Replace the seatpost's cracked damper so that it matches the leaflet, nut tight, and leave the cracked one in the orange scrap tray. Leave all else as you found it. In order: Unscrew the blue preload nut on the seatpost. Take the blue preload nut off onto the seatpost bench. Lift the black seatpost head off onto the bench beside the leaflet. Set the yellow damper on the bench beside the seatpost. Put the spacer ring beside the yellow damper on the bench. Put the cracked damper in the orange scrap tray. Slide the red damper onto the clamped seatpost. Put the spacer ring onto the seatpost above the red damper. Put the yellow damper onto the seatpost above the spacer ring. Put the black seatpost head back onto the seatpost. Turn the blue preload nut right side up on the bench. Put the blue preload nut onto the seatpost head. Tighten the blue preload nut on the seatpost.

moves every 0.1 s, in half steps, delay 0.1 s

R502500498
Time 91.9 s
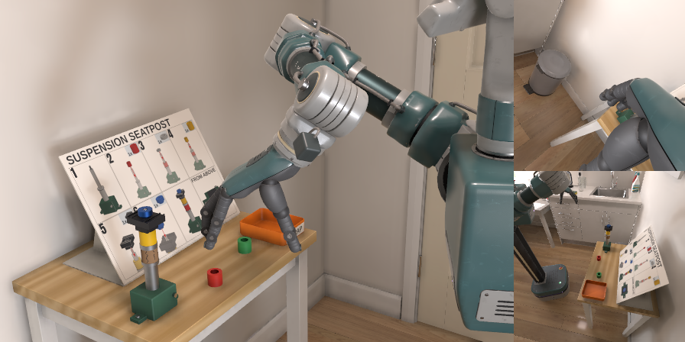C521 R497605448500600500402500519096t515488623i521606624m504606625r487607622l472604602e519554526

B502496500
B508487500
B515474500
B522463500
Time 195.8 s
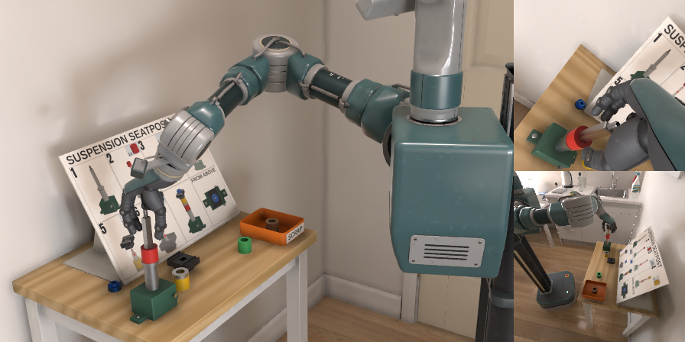C521 R446633524500600500418500557041t514519624i524575626m506575625r490540566l478539559e509571580

R502418498t501498500i500502500m500502500e516460499
R504442502
R508474510i500501500
R515518523
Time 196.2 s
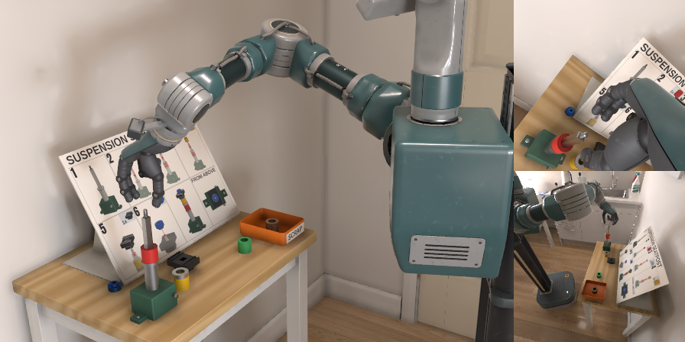C521 R447619525500600500418500557044t515517624i524577626m506577625r490540566l478539559e513563580

R520554533
R524580541
R526590543e524542539
R528592543e526542537
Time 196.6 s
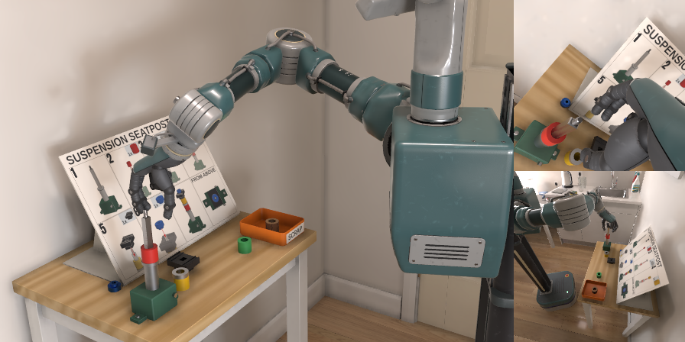C521 R450631533500600500418500557045t515517624i524577626m506577625r490540566l478539559e516568586

R528592543e526546535
R524594539e523550531
R520594533e515544521
R513580521
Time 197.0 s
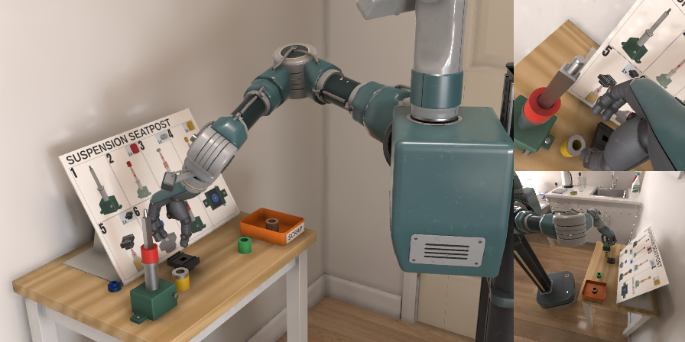C521 R455651542500600500418500557045t515517624i524577626m506577625r490540566l478539559e521578593

R508560506
R504532500
R502510498
hold
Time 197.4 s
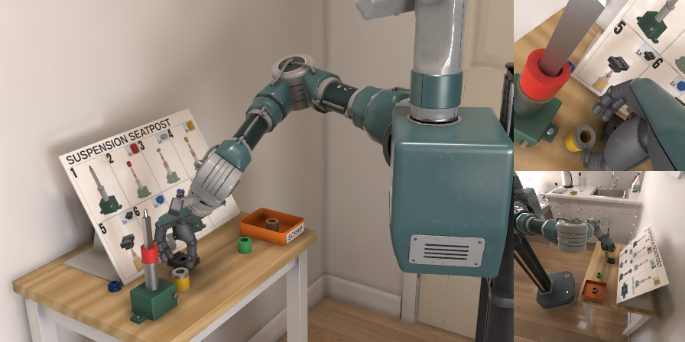C521 R457662544500600500418500557045t515517624i524577626m506577625r490540566l478539559e521584594

hold
R502514498
R502530498
R502536498
R500530498
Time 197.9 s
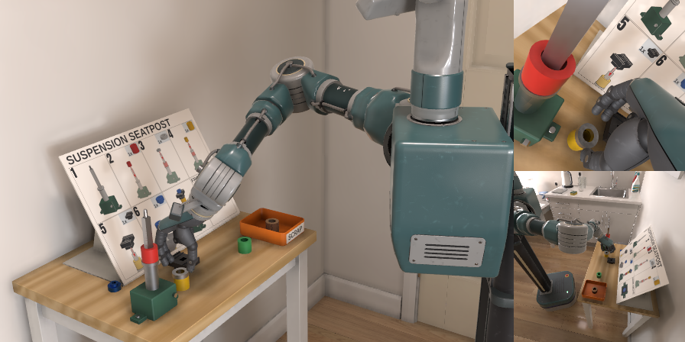C521 R457665544500600500418500557045t515517624i524577626m506577625r490540566l478539559e521586594

R500516498
hold
R502500498
Rt500503500i500496500m500498500
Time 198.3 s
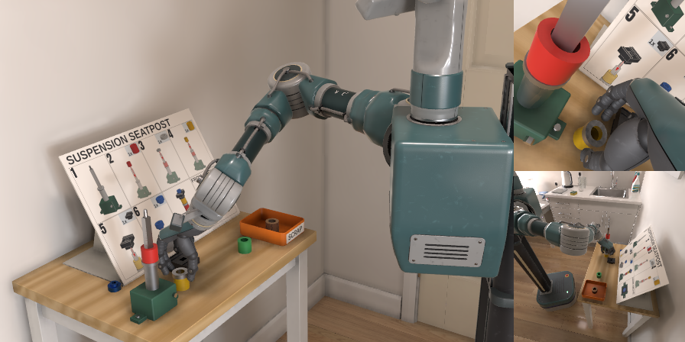C521 R456670544500600500418500558045t515517624i524577626m506577625r490540566l478539559e520589594

Rt500505500i500494500m500495500
Ri500494500
Rt500504500i500494500m500495500
Rt500504500i500494500m500495500
